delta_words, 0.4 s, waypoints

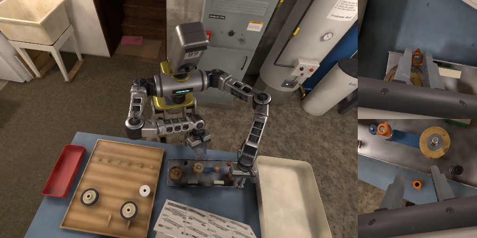R 167 920 393, 20 90 -38, -89 0 -46, 42. L 347 934 237, -1 91 -42, -100 0 3, 18. Base. Camera 1014, 4 83 55, 100 -5 0

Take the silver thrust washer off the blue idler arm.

R left 5 up 3 near 48 ccw 16 L left 11 down 44 near 61 cw 2 close 18 B500500500
